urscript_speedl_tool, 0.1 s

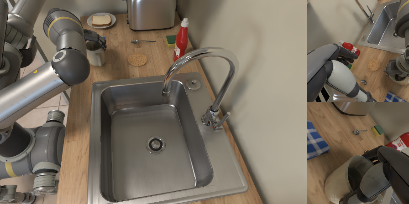R -258 551 700, 0 100 0, 87 0 49, 74, tips 13 -5 104, 18 82 105, 3 81 106, -11 78 102, -23 78 91. L -298 267 762, 0 100 0, -93 0 36, 81, tips 13 10 103, 18 -89 104, 3 -89 105, -11 -90 102, -24 -88 86. Camera 1541, 2 81 59, 100 -3 0

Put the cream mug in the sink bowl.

speedl(in_tool([-0.130, 0.016, -0.112, 0.00, 0.00, 0.00]), a=5) # right
rq_move(73) # right
set_thumb([0.000, 0.000, 0.000]) # right
set_index([0.000, 0.000, 0.000]) # right
set_middle([0.000, 0.000, 0.000]) # right
set_ring([0.000, 0.000, 0.000]) # right
set_little([0.000, 0.000, 0.000]) # right
speedl(in_tool([0.000, 0.000, 0.000, 0.00, 0.00, 0.00]), a=5) # left
rq_move(0) # left
set_thumb([0.000, 0.000, 0.000]) # left
set_index([0.000, 0.000, 0.000]) # left
set_middle([0.000, 0.000, 0.000]) # left
set_ring([0.000, 0.000, 0.000]) # left
set_little([0.000, 0.000, 0.000]) # left
